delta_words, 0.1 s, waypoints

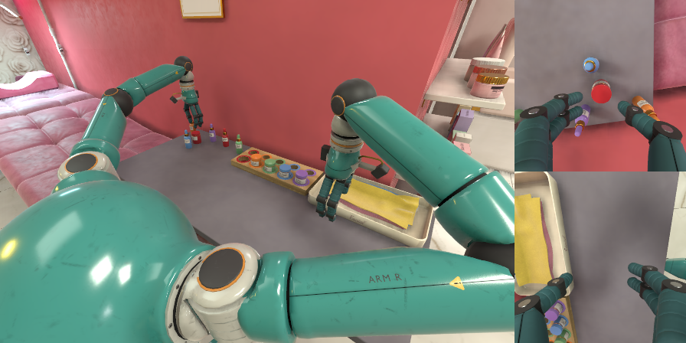R 174 360 417, 6 100 7, -61 9 -78, 79, tips 0 -49 146, 12 47 146, -12 47 147. L -293 400 1013, 0 100 0, -65 0 76, 49, tips 0 34 146, 12 -33 146, -12 -33 147. Base. Camera 503, -1 55 83, 100 2 0

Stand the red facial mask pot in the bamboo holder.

R right 0 tipaway 0 close 1t500500500i500500500m500500500 L left 3 down 11 away 4 cw 1t500500500i500500500m500501500 B500501500
